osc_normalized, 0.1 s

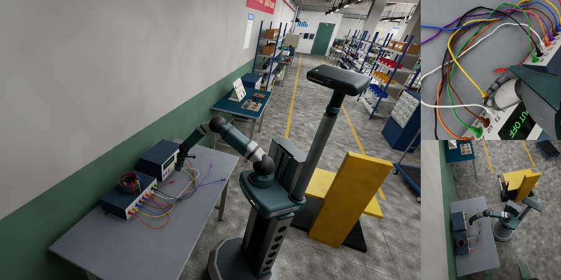R 397 -506 83, -26 -63 -73, 62 47 -63, 0, tips 15 36 124, 16 57 125, 6 45 63. Base. Camera 698 741 1108, -33 -79 -51, -94 34 8

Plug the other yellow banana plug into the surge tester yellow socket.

[0.044, -0.036, -0.045, 0.006, 0.022, 0.064, 1.00, 0.000, 0.000, 0.000, 0.000, 0.000, 0.000, 0.000, 0.000, 0.000, 0.000, 0.000, 0.000]
